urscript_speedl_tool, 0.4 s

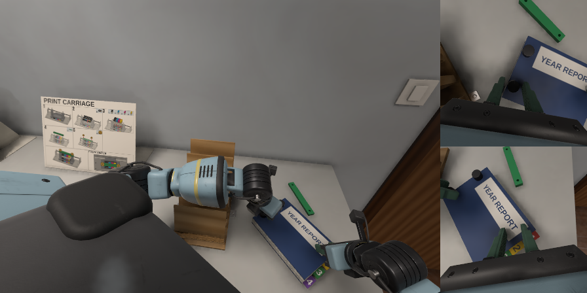R 297 573 267, -9 84 54, 99 1 14, 30. L 142 568 380, 26 94 23, 68 0 -73, 37. Base. Head 40 38. Camera 620, 0 62 78, 100 0 0

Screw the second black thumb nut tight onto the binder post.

speedl(in_tool([0.000, 0.000, 0.000, 0.00, 0.00, 0.00]), a=5) # right
rq_move(185) # right
speedl(in_tool([-0.005, 0.002, 0.004, 0.00, -0.44, 0.00]), a=5) # left
rq_move(170) # left
set_base([0.000, 0.000, 0.000])
set_head([0.00, 0.00])
